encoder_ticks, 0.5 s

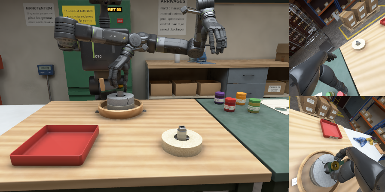R joints 102 -12 -97 98 83 -114 156, 343 88 140, 0 0 -100, 65 -76 0, 40, tips 15 19 124, 24 74 125, 7 74 125, -10 41 66, -21 40 59. L joints 62 74 -21 100 75 -94 15, 452 464 298, 0 0 -100, -100 0 0, 96, tips 15 12 123, 21 -106 124, 4 -106 125, -13 -107 122, -28 -104 102. Torso joints 279. Camera 1224 105 326, -96 11 -27, 11 99 0
3207,1914,946,3160,2992,748,3818,40,15,19,124,24,74,125,7,74,125,-10,41,66,-21,40,59,2757,2885,1804,3182,2903,976,2221,96,15,12,123,21,-106,124,4,-106,125,-13,-107,122,-28,-104,102,279

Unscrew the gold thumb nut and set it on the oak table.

3207,1912,946,3158,2992,748,3815,30,15,24,124,24,70,125,7,69,125,-10,41,66,-22,40,58,2757,2885,1805,3182,2904,976,2221,96,15,12,123,21,-106,124,4,-106,125,-13,-107,122,-28,-104,102,279
